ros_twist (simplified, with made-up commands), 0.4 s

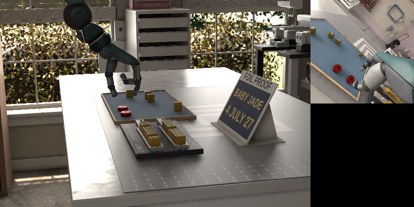R 75 -532 79, 0 0 -100, 0 -100 0, 24, tips 15 20 124, 15 74 125, 6 43 74. Base. Camera -1282 -361 348, 96 -18 -22, -19 -98 -2

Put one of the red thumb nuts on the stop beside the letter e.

twist: {linear: {x: -0.004, y: -0.003, z: -0.076}, angular: {x: 0.00, y: 0.00, z: 0.00}}
gripper: {position: 0.024}
thumb: {thumb_x: 0.000, thumb_y: 0.000, thumb_z: 0.000}
index: {index_x: 0.000, index_y: 0.000, index_z: 0.000}
middle: {middle_x: 0.000, middle_y: 0.000, middle_z: 0.000}
cmd_vel: {linear: {x: 0.000, y: 0.000}, angular: {z: 0.000}}
